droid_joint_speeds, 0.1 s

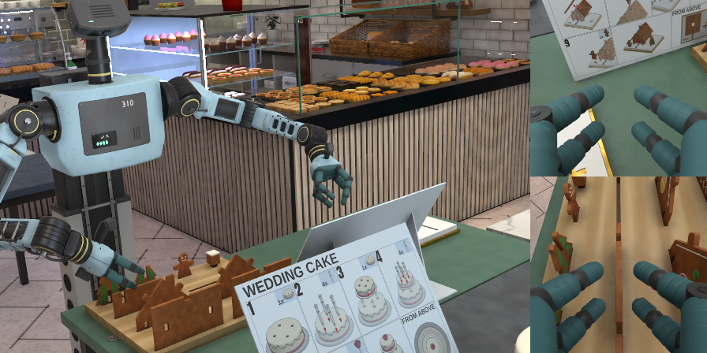R joints 17 44 -20 97 94 -80 19, 449 -165 92, 0 77 -64, 100 0 0, 24, tips 19 -20 131, 19 20 131, -19 20 131, -19 -20 131. L joints -31 67 24 106 90 -37 62, 512 425 146, 75 -29 -60, -37 -93 -1, 24, tips 19 20 131, 19 -20 131, -19 -20 131, -19 20 131. Torso joints 714. Base. Camera 1824 -824 736, -76 59 -28, 62 78 -5

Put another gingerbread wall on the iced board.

[0.00, 0.00, 0.00, 0.00, 0.00, 0.00, 0.00, 0.79, 0.000, 0.000, 0.000, 0.000, 0.000, 0.000, 0.000, 0.000, 0.000, 0.000, 0.000, 0.000, 0.56, 0.23, -0.79, 0.23, 0.07, 0.17, -0.02, 0.78, 0.000, 0.000, 0.000, 0.000, 0.000, 0.000, 0.000, 0.000, 0.000, 0.000, 0.000, 0.000, 0.000, 0.000, 0.000, 0.00]
